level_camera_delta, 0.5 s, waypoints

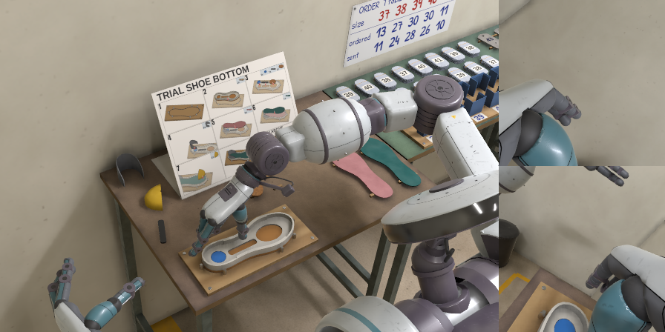R -37 1174 1026, -11 99 -10, -84 -15 -53, 83, tips 21 -13 152, 22 127 154, 9 54 93. L -252 989 771, 26 1 97, 97 0 -26, 119, tips 21 13 152, 30 -130 154, 6 -130 154. Base. Camera 1249, 2 67 74, 100 -3 0

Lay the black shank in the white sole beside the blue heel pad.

R480475514504530505479t500517501i500488501m500500500 L500500501500500500500 B500501500
